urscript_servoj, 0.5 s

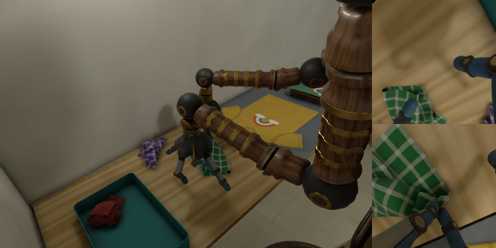R joints 7 29 -47 69 20 -89 111, 671 -12 70, 0 0 -100, 25 -97 0, 0, tips 0 -3 180, 115 0 177, 2 14 180, -123 0 175. L joints 54 -13 -47 114 -9 -105 -93, 470 232 119, 0 0 -100, -13 99 0, 89, tips 0 55 179, 144 0 159, 0 -54 179, -145 0 159. Torso joints 597. Base. Camera -43 625 778, 67 -48 -57, -63 -78 -8
servoj([0.1235, 0.5035, -0.8143, 1.1999, 0.3549, -1.5588, 1.9365]) # right
rq_move(255) # right
set_thumb([0.000, -0.003, 0.180]) # right
set_index([0.115, 0.000, 0.177]) # right
set_middle([0.002, 0.014, 0.180]) # right
set_ring([-0.123, 0.000, 0.175]) # right
servoj([0.9459, -0.2238, -0.8204, 1.9980, -0.1655, -1.8380, -1.6211]) # left
rq_move(138) # left
set_thumb([0.000, 0.055, 0.179]) # left
set_index([0.144, 0.000, 0.159]) # left
set_middle([0.000, -0.054, 0.179]) # left
set_ring([-0.145, 0.000, 0.159]) # left
set_torso([0.597])
set_base([0.000, 0.000, 0.0000])

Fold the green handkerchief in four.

servoj([0.1550, 0.5146, -0.8607, 1.2001, 0.3799, -1.5527, 1.6716]) # right
set_thumb([0.000, 0.033, 0.155]) # right
set_index([0.115, 0.000, 0.178]) # right
set_middle([0.000, -0.032, 0.141]) # right
set_ring([-0.129, 0.000, 0.171]) # right
servoj([0.9399, -0.1978, -0.8407, 1.9820, -0.1499, -1.8454, -1.6118]) # left
rq_move(160) # left
set_thumb([0.000, 0.045, 0.179]) # left
set_index([0.146, 0.000, 0.158]) # left
set_middle([0.000, -0.046, 0.179]) # left
set_ring([-0.146, 0.000, 0.157]) # left
set_base([0.000, 0.000, -0.0002])
